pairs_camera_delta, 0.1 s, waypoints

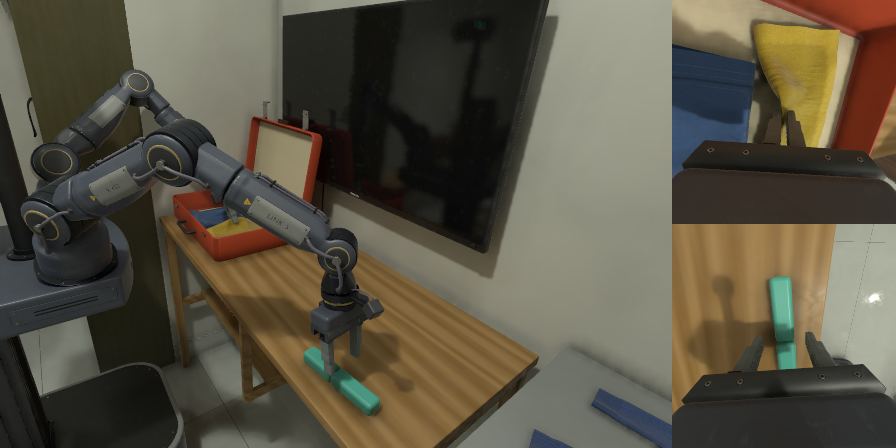R 13 260 712, 4 96 29, -71 23 -66, 61. L -369 -15 1334, 30 93 22, 61 -1 -79, 7. Base. Camera 581, 6 -92 -39

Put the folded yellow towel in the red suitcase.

R: position x=+0 y=+1 z=+0 | L: position x=-5 y=+18 z=+13 rotation rx=-5.6 ry=+1.7 rz=-4.3 grip=-2 | base forward=+0 left=+0 turn_left=+0.0
